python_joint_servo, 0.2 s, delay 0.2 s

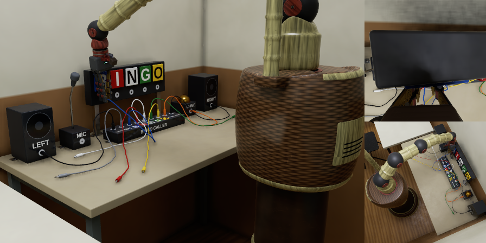R joints -23 51 38 34 -10 56 20, 771 270 961, 9 -12 -99, 15 -98 14, 21. Torso joints 391. Base. Camera -696 1089 1308, 73 -62 -27, -65 -76 0
arm.servo_j([-0.402, 0.888, 0.660, 0.586, -0.182, 0.973, 0.348])
arm.gripper.move(0.021)
torso.move(0.391)
base.move(0.000, 0.000, 0.000)

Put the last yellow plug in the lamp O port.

arm.servo_j([-0.407, 0.824, 0.696, 0.623, -0.183, 0.962, 0.318])
torso.move(0.389)
base.move(0.000, 0.000, -0.001)
